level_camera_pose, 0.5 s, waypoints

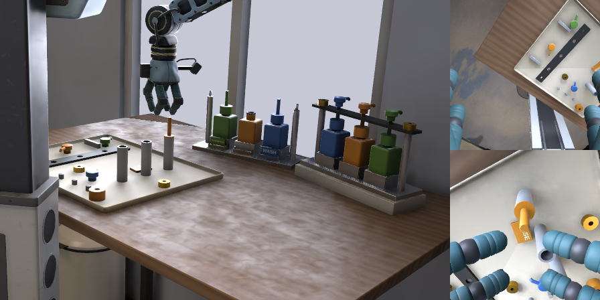R -128 342 1442, 0 100 0, 39 0 -92, 25, tips 19 -20 109, 19 21 109, -19 21 109, -19 -21 109. L -472 25 1593, 0 100 0, 100 0 -9, 112, tips 19 66 131, 19 -66 131, -19 -66 131, -19 66 131. Base. Camera 478, 2 28 96, 100 -6 0
R468586611500600500539500408025t500500500i500500500m500500500r500500500 L382506648500600500600500491112t500500500i500500500m500500500r500500500 B500500500

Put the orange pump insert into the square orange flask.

R468593611500600500539500408018t500503498i500496498m500496498r500504498
